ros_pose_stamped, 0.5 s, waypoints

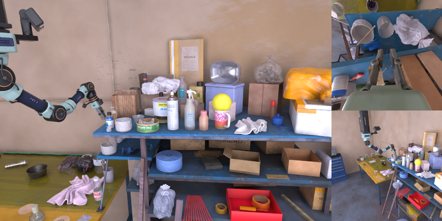R 621 -90 1294, 27 -26 -93, 95 24 21, 17. Base. Camera -675 -1036 1703, 91 33 -24, 33 -94 -4
pose: {position: {x: 0.6210, y: -0.0896, z: 1.2941}, orientation: {x: 0.615, y: 0.765, z: -0.015, w: 0.189}}
gripper: {position: 0.0172}
base: {forward: 0.0000, left: 0.0000, turn_left: 0.000}

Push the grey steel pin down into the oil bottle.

pose: {position: {x: 0.6274, y: -0.0950, z: 1.2703}, orientation: {x: 0.615, y: 0.765, z: -0.014, w: 0.190}}
gripper: {position: 0.0165}
base: {forward: 0.0001, left: -0.0002, turn_left: 0.000}
